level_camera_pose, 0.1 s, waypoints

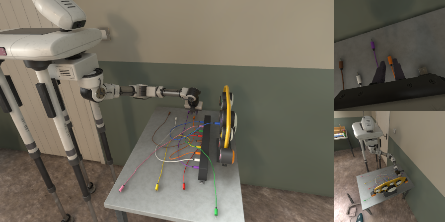R 167 711 1184, 13 87 48, 96 1 -27, 22. Base. Camera 1517, -2 50 86, 100 3 0
R542678546513587548596501473022 B500500500

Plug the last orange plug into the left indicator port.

R542680547514587547596500472022
